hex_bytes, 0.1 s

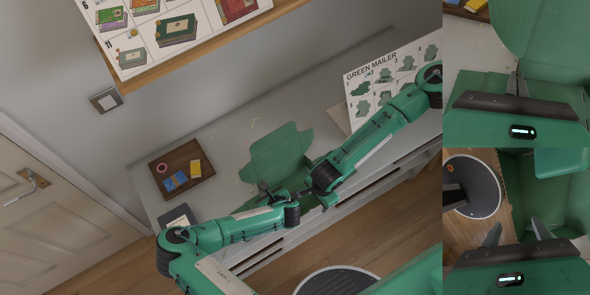R 178 1096 377, 0 100 0, -50 0 87, 68. L -7 1134 429, -35 71 61, 87 0 50, 2. Base. Camera 1186, -12 87 48, 99 14 0

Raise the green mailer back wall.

7FA7F589780080080069C800800800800800800FEF800800800
